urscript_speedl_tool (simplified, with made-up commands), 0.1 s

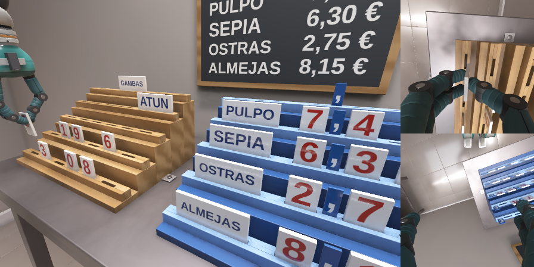R 307 -196 43, 0 100 0, -71 0 71, 126, tips 0 -75 146, 12 74 147, -12 74 147. L -394 103 424, 2 100 4, 48 -4 87, 0, tips 0 8 144, 12 -8 146, -12 -8 146. Base. Head 45 19. Camera 221, 0 32 95, 100 0 0

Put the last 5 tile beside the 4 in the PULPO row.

right: speedl(in_tool([0.000, 0.000, 0.000, 0.00, 0.00, 0.00]), a=5)
right: rq_move(0)
right: set_thumb([0.000, 0.000, 0.000])
right: set_index([0.000, 0.000, 0.000])
right: set_middle([0.000, 0.000, 0.000])
left: speedl(in_tool([-0.211, 0.047, -0.077, 0.06, 0.02, 0.00]), a=5)
left: rq_move(255)
left: set_thumb([0.000, 0.000, 0.000])
left: set_index([0.000, 0.000, 0.000])
left: set_middle([0.000, 0.000, 0.000])
set_base([0.000, 0.000, 0.00])
set_head([0.00, 0.00])
